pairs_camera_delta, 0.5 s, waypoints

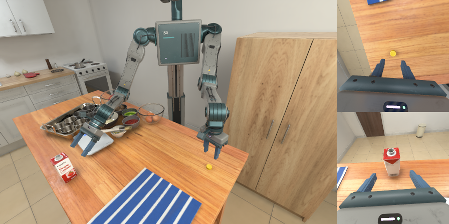R -419 174 723, -47 83 -29, -80 -27 54, 95. L 190 181 685, 5 87 50, -61 -37 70, 46. Camera 1504, -4 -87 -50

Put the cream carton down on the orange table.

R: position x=+15 y=-31 z=+6 rotation rx=+0.1 ry=+0.1 rz=+0.0 | L: position x=+0 y=+0 z=+0 rotation rx=-0.1 ry=-0.1 rz=+0.1
